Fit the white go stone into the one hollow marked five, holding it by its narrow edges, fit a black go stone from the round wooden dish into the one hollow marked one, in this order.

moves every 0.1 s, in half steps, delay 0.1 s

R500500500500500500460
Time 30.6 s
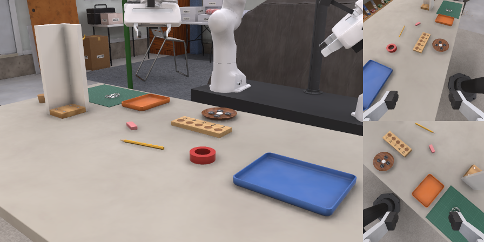C519 R474532575499586449400497498080e566452666 L587533478429566523530499595080e675446560

R505502496500500500460
R513506490500498500460
R530514477500494500500
R547522467503490500460
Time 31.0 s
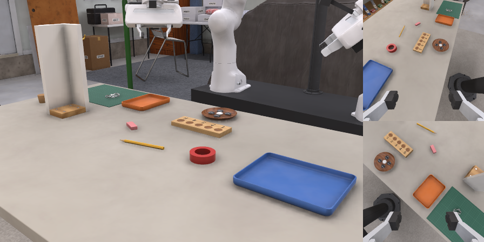C519 R476533573499586449400497497059e566452666 L587533478429566523530499595080e675446560

R562530456503486500481
R571536449503484500500
R575542446503484500500
R576544445503482500500
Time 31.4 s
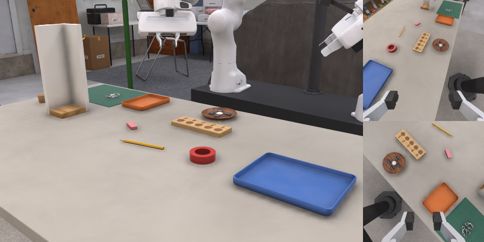C519 R490540563504587451401497486029e567453664 L587533478429566523530499595080e675446560

R573546445502482499500
R571548444502482499500
R571552444504482499500
R569556445503482500500
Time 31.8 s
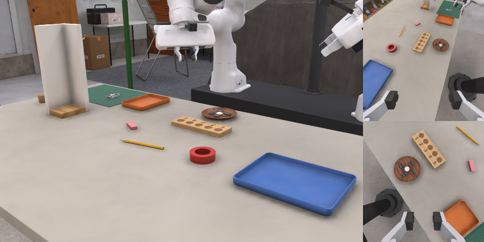C519 R507550550512588455404498472029e568457657 L587533478429566523530499595080e675446560

R563560447502482499500e527542450
R559564448502484499500e527548447
R551564451503484500500e520548450
R541562459502484499500e512546456
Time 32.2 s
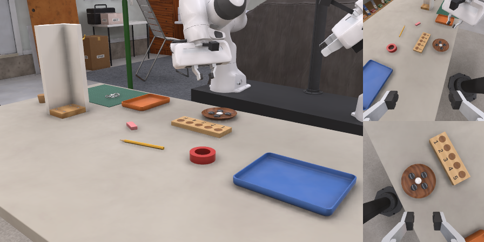C519 R521564539518590459409500460029e574466645 L587533478429566523530499595080e675446560

R526554468500490500500
R519546476500494500500
R511534484
R504522489
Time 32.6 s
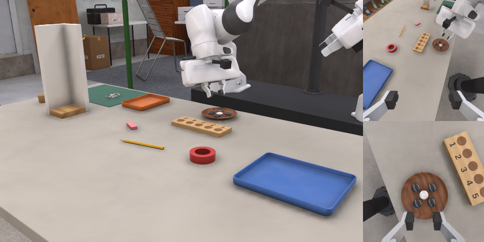C519 R527575532521590462412500453029e576475637 L587533478429566523530499595080e675446560

R501510494
hold
hold
hold
R500502500
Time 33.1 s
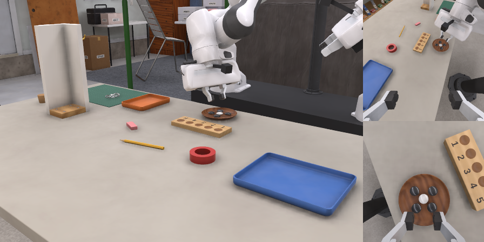C519 R527578531521590461412500453029e576477635 L587533478429566523530499595080e675446560

R502510496
R504520492
R506528488
R508532487
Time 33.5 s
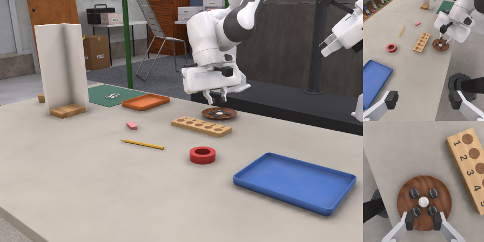C519 R528581530521590462412500453029e576479634 L587533478429566523530499595080e675446560

R506528488
R506520491
R501512494
R501510494
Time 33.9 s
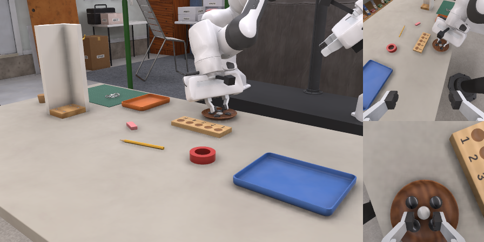C519 R529586527521590462412500453029e576483631 L587533478429566523530499595080e675446560

R502508496
hold
R502502499
R500502500500498500486
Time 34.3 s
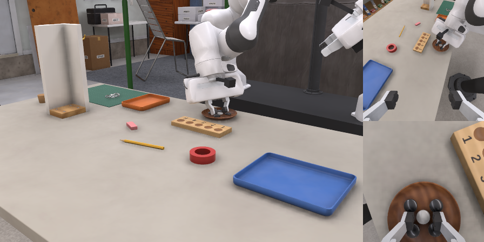C519 R529587527521590461412500453029e576484630 L587533478429566523530499595080e675446560

hold
R500498500
Re508504501
hold
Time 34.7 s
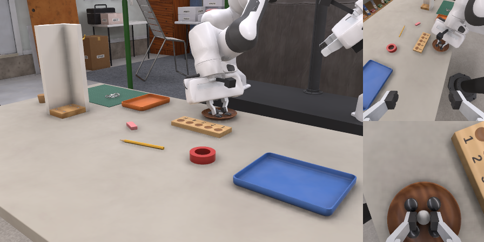C519 R529587526521590462412500452021e576484630 L587533478429566523530499595080e675446560

hold
R497500500500502500490
hold
R500500500
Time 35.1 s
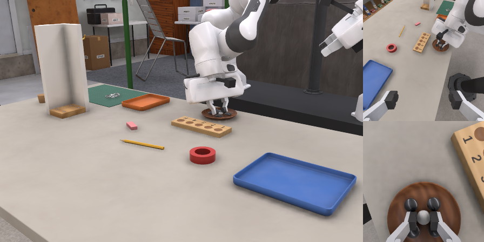C519 R529588526521590462412500453020e577485630 L587533478429566523530499595080e675446560

R500498500
R498490504
R489478506
R470462500501504502500
R448454491504508502500
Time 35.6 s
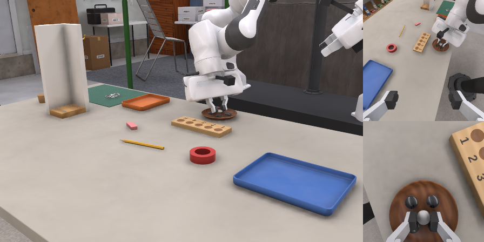C519 R528585527521590461412500453020e577483631 L587533478429566523530499595080e675446560

R428458474507512502500
R416468458510516503500
R417486450510516503500e464550459
R421496449506514505500e461558459
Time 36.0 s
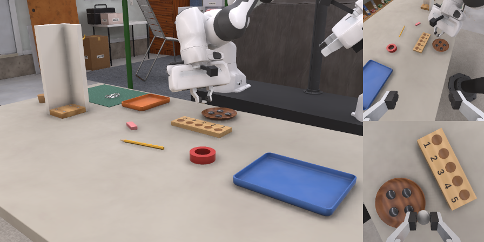C519 R514576522516592465408501461020e571485628 L587533478429566523530499595080e675446560

R438508454505512504500e461554465
R452512463502510503500
R472514476
R486512485498502501500
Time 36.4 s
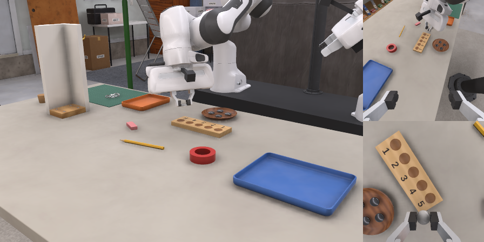C519 R499577512510595469404500471020e563497620 L587533478429566523530499595080e675446560

R494508492
hold
hold
hold
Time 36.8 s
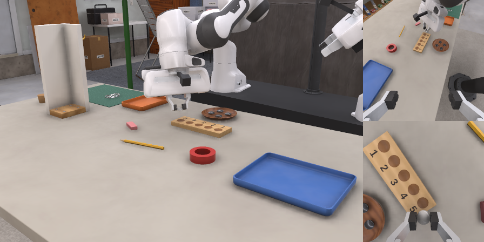C519 R497579510509595469404500472020e560500619 L587533478429566523530499595080e675446560

hold
R503510498
R504520492
R504526492
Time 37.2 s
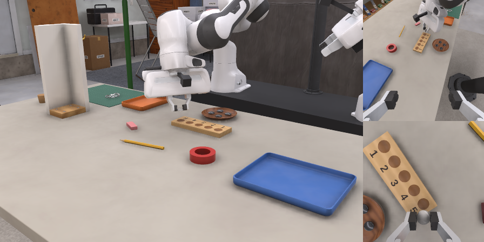C519 R498580510509595469404500471020e560500619 L587533478429566523530499595080e675446560

R501522494
R501518494
R501512494
R500508497
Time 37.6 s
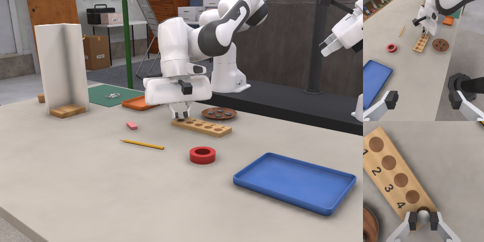C519 R498585508509595469404500471020e559503617 L587533478429566523530499595080e675446560

R500506497500500500510
R502504499502500499509
hold
hold
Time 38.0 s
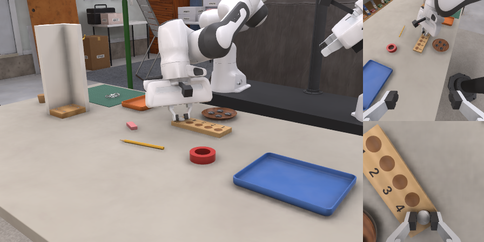C519 R498586508509595469404500472020e559504617 L587533478429566523530499595080e675446560

hold
hold
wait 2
R501490504
R503478510497502500500
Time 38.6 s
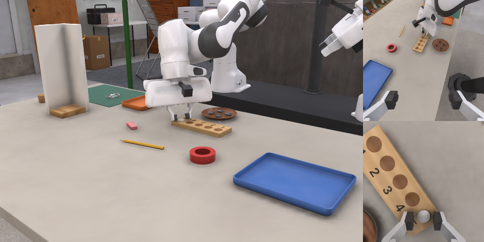C519 R498586508509595469404500471029e559504617 L587533478429566523530499595080e675446560

R518464521494506499500
R538460534494512499500e553448527
R561462541492516499500e572442539
R576472548489520498500
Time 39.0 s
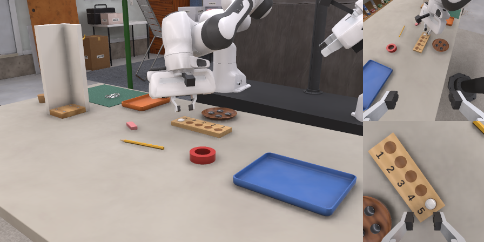C519 R502579512508593465403500476029e565496621 L587533478429566523530499595080e675446560

R581486547489520498500
R577498539492518499500
R564508529494514499500
R551512521494510499500e537492522
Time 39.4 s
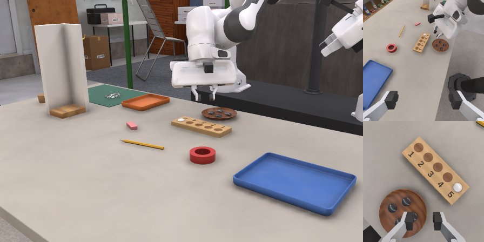C519 R519575522504590456400500491029e579484631 L587532478429566523530499595080e675446560

R534512512497506500500
R521512504500504500500
hold
hold
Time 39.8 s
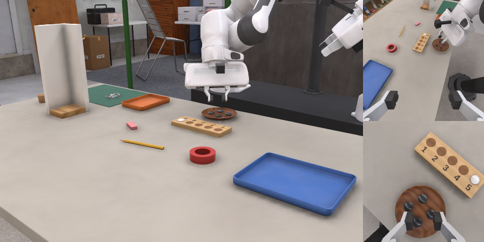C519 R527577525502588453400500496029e585483635 L587533478429566523530499595080e675446560

hold
R500500500
hold
R501510494
R500520490
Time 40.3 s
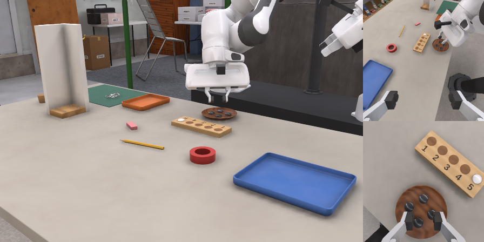C519 R527578525502588453400500497029e585483635 L587533478429566523530499595080e675446560

R499530486
R500532483
R501528484
R502520489
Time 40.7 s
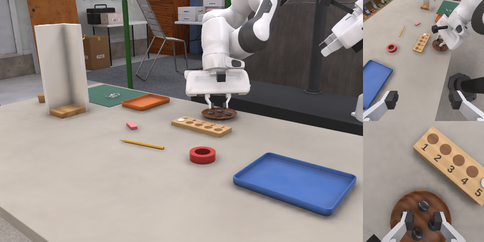C519 R527583522502588453400500496029e584488631 L587533478429566523530499595080e675446560

R500514493
R501510494
R500506497
R500504497
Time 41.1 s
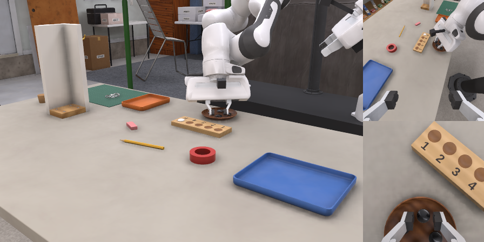C519 R528587520502588453400500497029e584491629 L587533478429566523530499595080e675446560

hold
hold
R500500500500500500486
hold
hold
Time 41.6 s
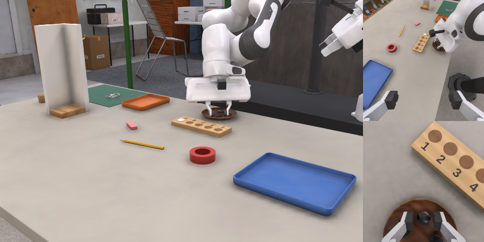C519 R528587520502588453400500497029e583492629 L587533478429566523530499595080e675446560

hold
hold
hold
hold
R500500500500500500490
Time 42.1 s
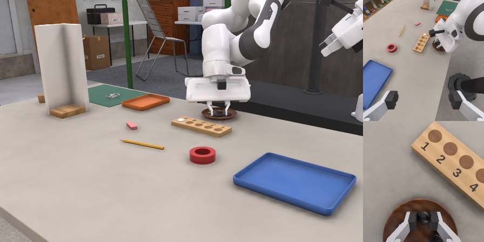C519 R528587520502588453400500497020e583492629 L587533478429566523530499595080e675446560

hold
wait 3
R499490506
R498480507500498500500
R496468498500494500500
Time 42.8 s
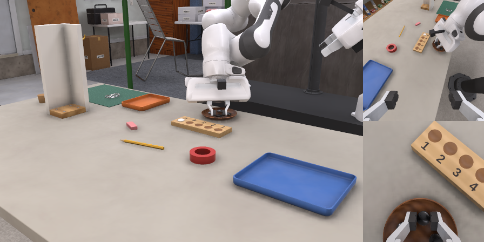C519 R528587520502588453400500496020e583491629 L587533478429566523530499595080e675446560

R495464486503488500500e495490504
R493464470504480502500
R493470458506474501500
R489478446506472501500
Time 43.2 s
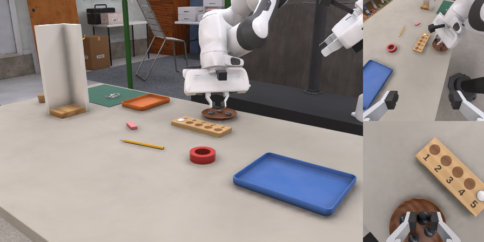C519 R527579517505589455401499487020e582489629 L587532478429566523530499595080e675446560

R489484438504468502500
R492492436504466502500
R491496434506468501500
R491502439506470501500
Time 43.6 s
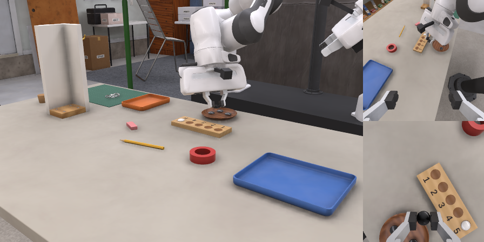C519 R524576504514592462407499463020e572495623 L587533478429566523530499595080e675446560

R493508445503472500500
R496510455502476499500
R498512464502482499500
R499512476500490500500
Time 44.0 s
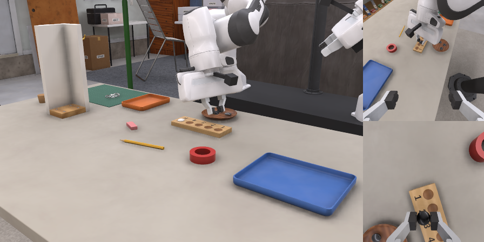C519 R523577492520593470417500444020e558508616 L587533478429566523530499595080e675446560

R501510484499494498500
R501506492
hold
hold
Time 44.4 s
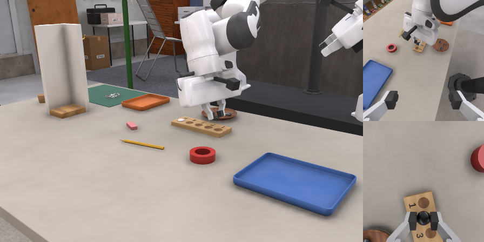C519 R523579488522593472420500440020e552514614 L587533478429566523530499595080e675446560

hold
R502510496
R505520494
R507528492
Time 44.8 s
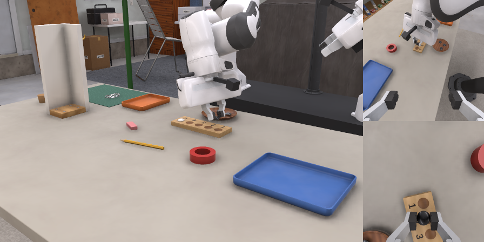C519 R523579488522593471420500440020e552515614 L587532478429566523530499595080e675446560

R507522492
R505518494
R502512496
R500508497
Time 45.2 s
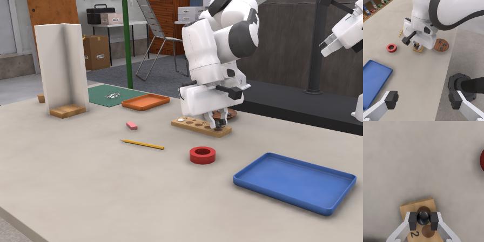C519 R525584486522593472420500440020e550520614 L587533478429566523530499595080e675446560

R500506497500500500510
R502504499500500500509
hold
hold
